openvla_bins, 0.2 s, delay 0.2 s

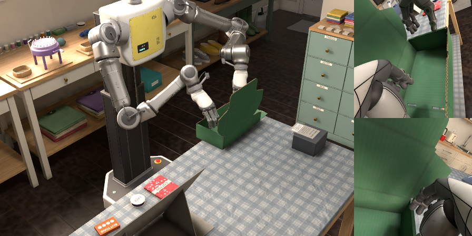R 155 8 1918, 21 80 56, 43 44 -79, 64, tips 12 11 134, 25 91 136, 7 91 136, -11 92 131. L 292 -88 2074, 4 80 60, 10 -60 79, 104, tips 9 10 133, 25 -112 135, 6 -112 135, -12 -113 131. Base. Camera 2059, -4 -84 -55

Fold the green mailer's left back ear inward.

129 124 136 120 71 103 181 128 128 128 128 128 128 128 128 128 128 128 128 172 130 146 130 157 145 255 128 130 127 128 126 127 128 126 126 128 126 127 128 128 128
